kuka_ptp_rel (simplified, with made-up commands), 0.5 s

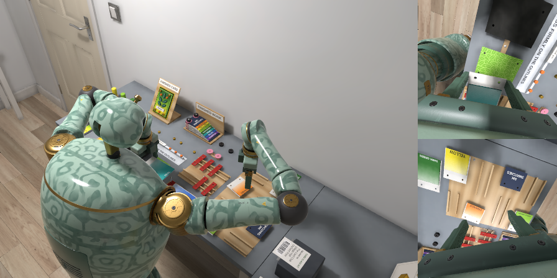R joints 124 65 -98 118 -118 118 -97, 453 -303 158, -1 -1 -100, -94 -35 1, 88. L joints 105 35 -88 135 129 -112 43, 361 110 90, 1 1 -100, 100 -7 1, 80. Torso joints 210. Base. Camera -339 -621 1096, 63 39 -67, 53 -85 0

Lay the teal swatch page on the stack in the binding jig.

R: PTP_REL {A1 0.02, A2 -0.03, A3 0.02, A4 0.03, A5 0.00, A6 0.03, A7 0.05}
L: PTP_REL {A1 0.77, A2 -22.04, A3 -1.28, A4 -10.08, A5 -1.33, A6 1.87, A7 6.94}
L: GRIP(74.6)
